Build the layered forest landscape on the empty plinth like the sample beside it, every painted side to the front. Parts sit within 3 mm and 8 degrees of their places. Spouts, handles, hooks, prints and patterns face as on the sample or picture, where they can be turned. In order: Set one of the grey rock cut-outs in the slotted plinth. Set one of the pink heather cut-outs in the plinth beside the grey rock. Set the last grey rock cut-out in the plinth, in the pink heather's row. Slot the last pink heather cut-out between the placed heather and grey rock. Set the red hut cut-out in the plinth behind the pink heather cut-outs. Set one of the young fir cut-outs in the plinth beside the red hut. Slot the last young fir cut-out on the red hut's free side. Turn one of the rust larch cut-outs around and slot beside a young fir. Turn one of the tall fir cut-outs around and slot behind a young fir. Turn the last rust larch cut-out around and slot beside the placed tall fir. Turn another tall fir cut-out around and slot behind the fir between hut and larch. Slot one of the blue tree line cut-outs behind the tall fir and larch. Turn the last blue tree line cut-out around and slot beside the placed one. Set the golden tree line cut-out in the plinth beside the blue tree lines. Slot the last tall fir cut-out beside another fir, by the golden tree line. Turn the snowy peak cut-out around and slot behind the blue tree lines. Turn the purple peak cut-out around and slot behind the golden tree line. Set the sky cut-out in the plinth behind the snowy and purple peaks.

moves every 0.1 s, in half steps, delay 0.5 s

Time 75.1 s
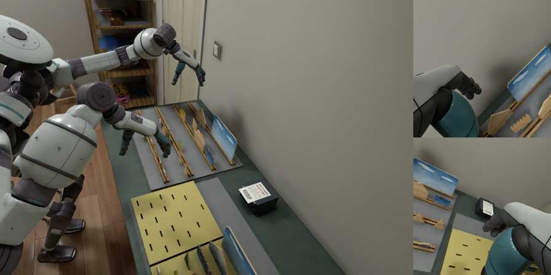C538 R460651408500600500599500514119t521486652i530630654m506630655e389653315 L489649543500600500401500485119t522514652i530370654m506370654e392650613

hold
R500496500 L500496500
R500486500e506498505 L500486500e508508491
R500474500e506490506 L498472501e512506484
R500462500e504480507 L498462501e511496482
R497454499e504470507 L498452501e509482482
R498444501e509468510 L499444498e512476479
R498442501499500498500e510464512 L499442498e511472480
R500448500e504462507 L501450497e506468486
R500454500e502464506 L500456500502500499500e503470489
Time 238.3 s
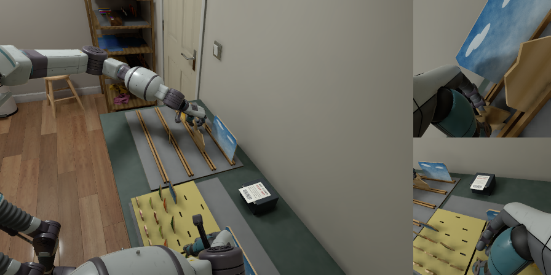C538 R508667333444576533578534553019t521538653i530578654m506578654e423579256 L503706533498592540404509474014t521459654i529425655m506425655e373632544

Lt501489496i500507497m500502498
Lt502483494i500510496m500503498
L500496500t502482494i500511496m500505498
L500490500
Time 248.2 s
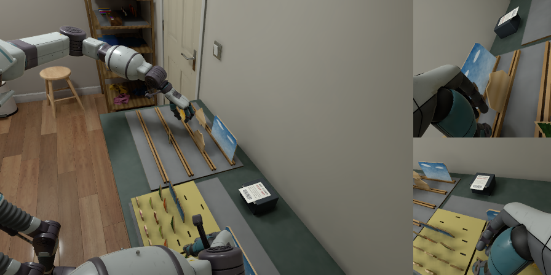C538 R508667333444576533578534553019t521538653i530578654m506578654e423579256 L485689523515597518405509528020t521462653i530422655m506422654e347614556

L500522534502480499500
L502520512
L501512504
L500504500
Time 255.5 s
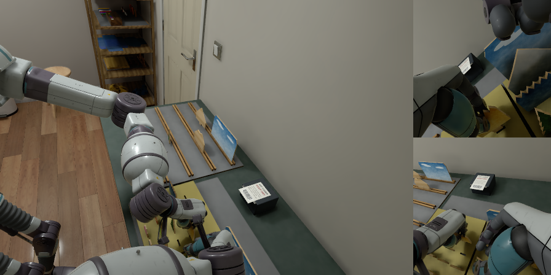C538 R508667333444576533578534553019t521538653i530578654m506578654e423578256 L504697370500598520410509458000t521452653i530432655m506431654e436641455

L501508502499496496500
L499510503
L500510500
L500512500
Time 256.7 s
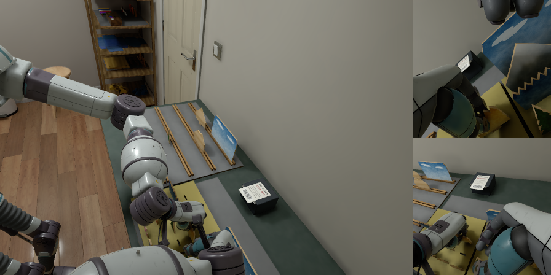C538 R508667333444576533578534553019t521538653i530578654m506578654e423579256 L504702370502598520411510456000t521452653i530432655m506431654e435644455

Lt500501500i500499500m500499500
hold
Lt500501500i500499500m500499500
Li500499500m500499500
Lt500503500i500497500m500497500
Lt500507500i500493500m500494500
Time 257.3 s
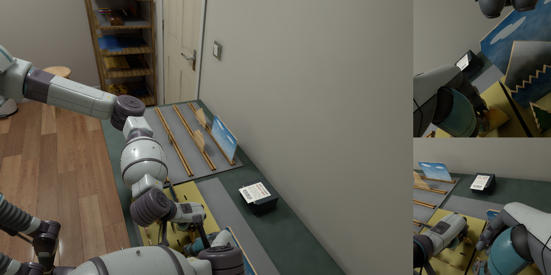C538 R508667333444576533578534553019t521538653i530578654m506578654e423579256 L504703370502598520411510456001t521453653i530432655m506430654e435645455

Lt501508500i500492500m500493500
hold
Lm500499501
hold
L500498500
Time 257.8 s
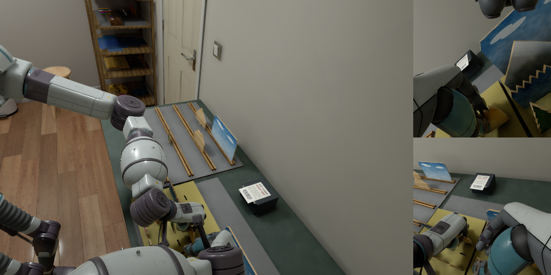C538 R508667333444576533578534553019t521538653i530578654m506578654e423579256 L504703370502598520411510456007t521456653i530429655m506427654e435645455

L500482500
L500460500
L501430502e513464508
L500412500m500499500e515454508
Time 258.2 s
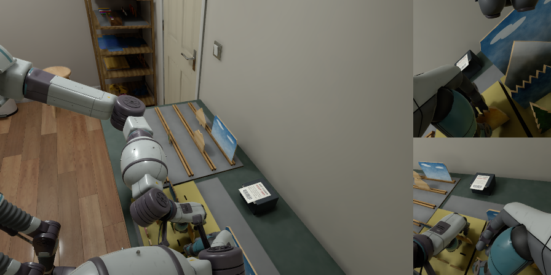C538 R508667333444576533578534553019t521538653i530578654m506578654e423579256 L504703370502598520411510456020t521462653i530422655m506422655e435645455

L500402500e514450506
L499404498e513450502
L500422500e514442504
L500442500e514440504
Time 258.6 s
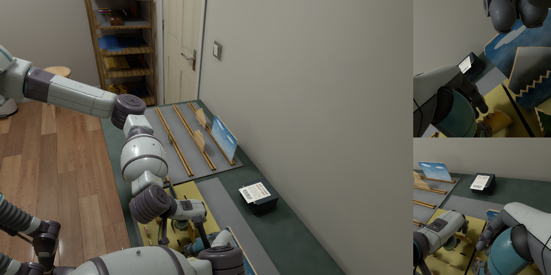C538 R508667333444576533577534553019t521538653i530578654m506578654e423579256 L504697370502598520411510456020t522462653i530422655m506422655e435643455

L500468500e509458503
Le504484501
hold
hold
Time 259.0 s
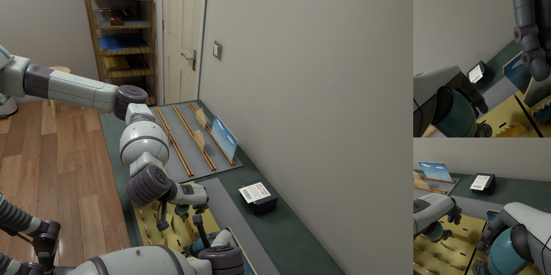C538 R508667333444576533577534553019t521538653i530578654m506578654e423579256 L504678370502598519411510456021t522463653i530422655m506421655e438634456

hold
Lt500501500i500498500m500501499
Lt500512503i499485503m500509493
Lt500528503i496470503m501523471
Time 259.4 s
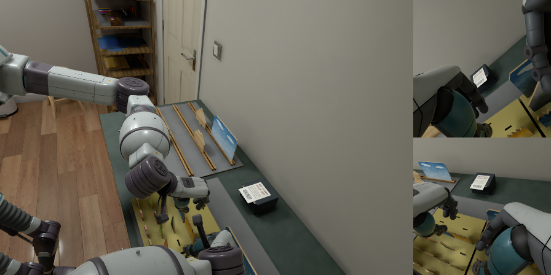C538 R508667333444576533577535553019t521538653i530578654m506578654e423579256 L504673371502598520411510456021t522463653i530422655m506421655e440625457

Lt500542499i494459498m502523452
Lt500535497i493467495m502510455
Lt500525496i495480495m501502474
Lm501501490
Li500497499m500500493
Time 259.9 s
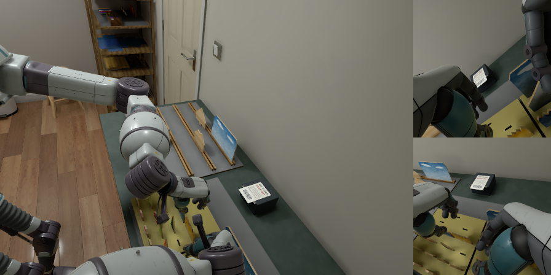C538 R508667333444576533578534553019t521538653i530578654m506578654e423579256 L504673370502598520411510456029t521470655i529412657m506428650e440625457

hold
Lm500499497
Lt500493502i500509502
L501496502t500490502i500512502e501488504
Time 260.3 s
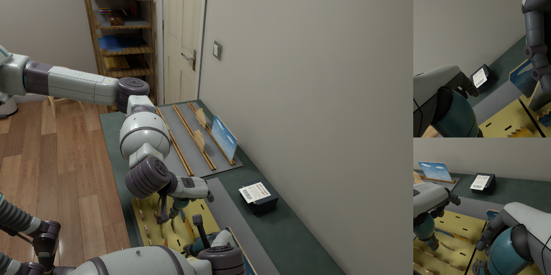C538 R508667333444576533578534553019t521538653i530578654m506578654e423579256 L504673370502598520411510456082t521511653i522372653m508446599e440625457

L499490509t500487501i500513501e502474512
L493480525500502500500t500488500i500511500e501456531
L488478548t500491499i500510500e498442555
L480484584500502500500t499491500i499510500e488446590
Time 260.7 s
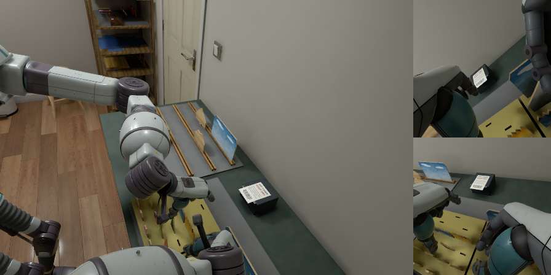C538 R508667333444576533578534553019t521538653i530578654m506578654e423579256 L504673370502598520411510456085t521514652i522371653m508445593e440625457

L472492611498502501500t499491500i499511500e473468615
L466498632498504501500t500489500i500511500e458488633
L464498639500504500500t500490500i500511500e446494636
L463500642501504502500t501490500i501511500e437494635
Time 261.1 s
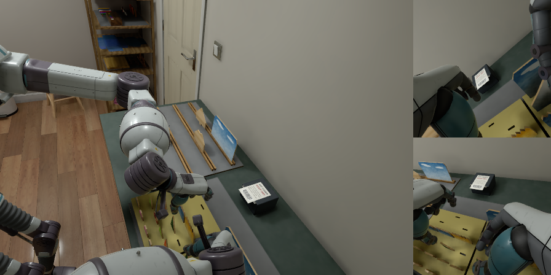C538 R508667333444576533577534553019t521538653i530578654m506578654e423578256 L503670373502598520410511457061t522498653i522388654m509445593e441621459

L462500640501504502500t500490500i501511500e430492631
L463500642501504502500t500490500i501511500e420492628
L463500642t500490500i501511500e410490622
L463498642501504502500t500490500i501505500e402490616
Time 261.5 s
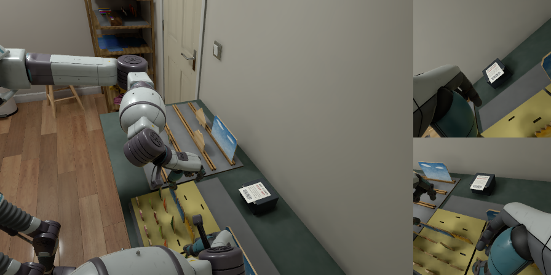C538 R508667333444576533578534553019t521538653i530578654m506578654e423579256 L497669396503598519410511459042t521486653i521402655m509446593e436613481

L463500642t500490500i500504500e396486610
L462502640502504499500t500498499i500504499m500500499e388494604
L464498639502504499500t500494498i501510498m500500497e379504596
L463500642500504500500t500499500i500501500m500500501e371502589
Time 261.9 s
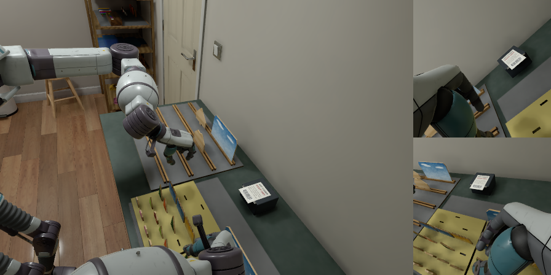C538 R508667333444576533578534553019t521538653i530578654m506578654e423579255 L490669425504598519408511462023t521474653i523416655m509446593e422612508

L463504642500504500500t500499500i500499500m500500501e366494582
L463508642500504500500t501494499i501504499m500500499e363490572
L463522637500504500500t500499501i500498501m500500501e369494558
L465546630500504500500t500498500i499500500m499500500e380498544
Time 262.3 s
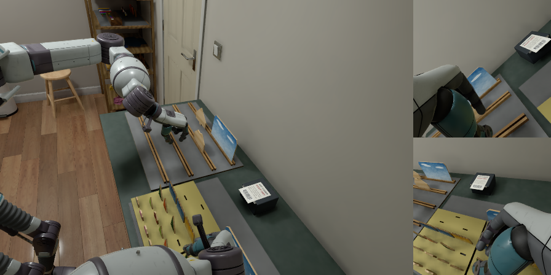C538 R508667333444576533578534553019t521538653i530578654m506578654e423579256 L482669453504598520407512465011t521465653i523422654m509446592e400610531

L469570615t500493499i500505499m500500497
L477580587500502500500t500501500i500498500m500500501
L486574557m500500501
L494552527i499494501m500500502
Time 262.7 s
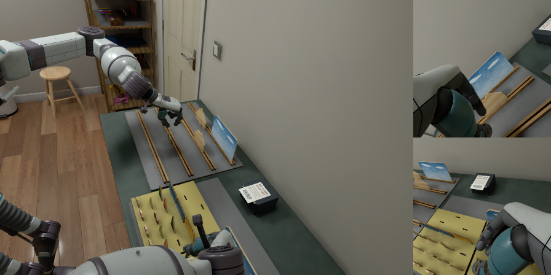C538 R508667333444576533578534553019t521538653i530578654m506578654e423579256 L475670482505598520406511467004t522461652i524427653m509446592e374609548

L499528511
L500510500
hold
hold
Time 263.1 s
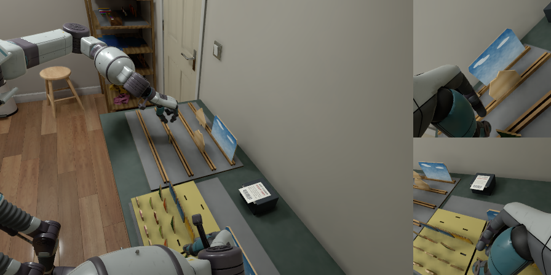C538 R508667333444576533578534553019t521538653i530578654m506578654e423579256 L469681502505598520406511469000t522457652i524427654m508446591e353610555

hold
L504500501502494499500
L506502500502488499500
L506518500500484500500
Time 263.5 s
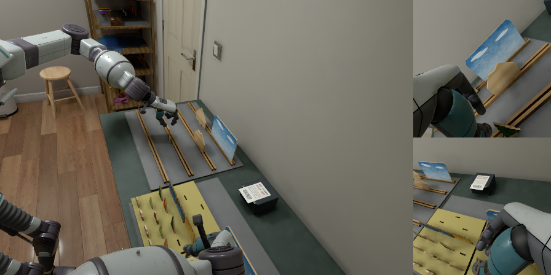C538 R508667333444576533578534553019t521538653i530578654m506578654e423579256 L469689505505598520405511469008t522462653i523422654m508446593e350612555

L506534500500484500500
L504548501500490500500e525512492
L503550501
L500540500
L497528499
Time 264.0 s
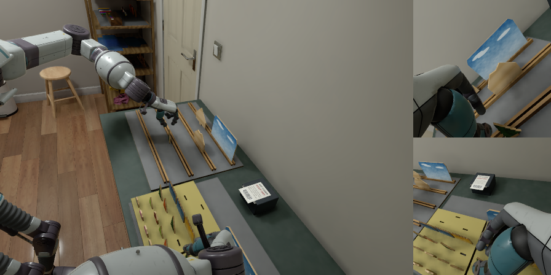C538 R508667333444576533578534553019t521538653i530578654m506578654e423579256 L469689505505598521407512466008t522462653i523422654m508446593e352612555

L498514501
hold
hold
hold
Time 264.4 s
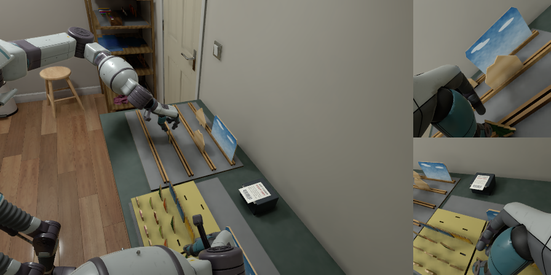C538 R508667333444576533577534553019t521538653i530578654m506578654e423579256 L470697506503598521410512459008t522462653i523422654m508446593e357615554

Lt500497500i500502500
L500500500t500495500i501503500
hold
Lt499496500i500503500
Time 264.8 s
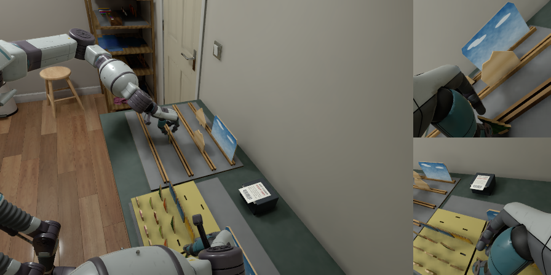C538 R508667333444576533578534553019t521538653i530578654m506578654e423579256 L470701505503598521410512459008t522462653i523422654m508446593e357616553

Lt500497500i500503500
Lt500497500i500503500
Lt500496500i500503500
Li500503500
Lt500496500i501504500
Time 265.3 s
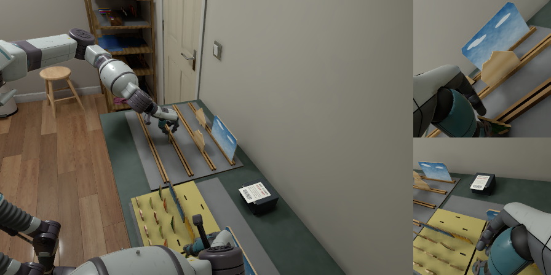C538 R508667333444576533578534553019t521538653i530578654m506578654e423579256 L470701505503598521410512459002t522458653i524425654m508446593e357616553

Lt500496500
Lt500499499i500501499
Lt500496498i500504498m500500498
Lt501493497i501508497m500501496
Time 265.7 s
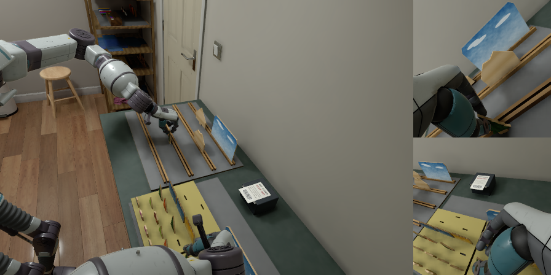C538 R508667333444576533578534553019t521538653i530578654m506578654e423579256 L470701505503598521410512459000t522454653i524428655m508446593e357616553

Lt501492498
L500496500m500500496
L500490500m500500496
L501470497m500500496
